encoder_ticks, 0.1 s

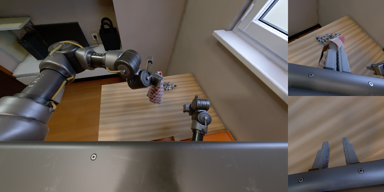R joints -2 -4 20 112 -15 -96 3, 416 -341 133, 20 -5 -98, -16 -99 1, 29. L joints 83 9 -91 116 -62 -57 143, 524 -81 423, 66 -50 -56, -60 -80 0, 2. Torso joints 943. Base. Head 0 58. Camera 119 0 845, 53 0 -85, 0 -100 0
2024,1999,2277,3317,1877,952,2086,29,2996,2148,1018,3373,1348,1396,3672,2,943,0,0,2048,2048,2709

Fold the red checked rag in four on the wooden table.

2024,1999,2277,3317,1877,952,2086,29,2996,2148,1018,3373,1348,1396,3672,4,943,0,0,2048,2048,2709
